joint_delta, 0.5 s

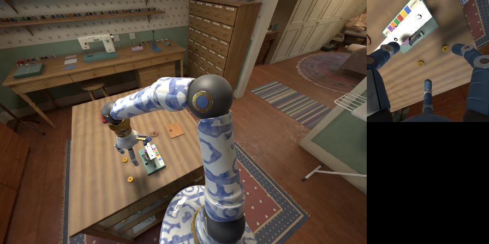R joints 7 27 55 105 -26 61 -68, 409 249 164, 0 -1 -100, -59 81 -1, 102, tips 0 -63 147, 49 28 147, -50 29 147. Torso joints 510. Base. Camera 18 129 720, 67 -19 -72, -28 -96 0

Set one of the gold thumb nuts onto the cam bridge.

R460539536519448483382462t500516500i480489488m519489490 B500500500
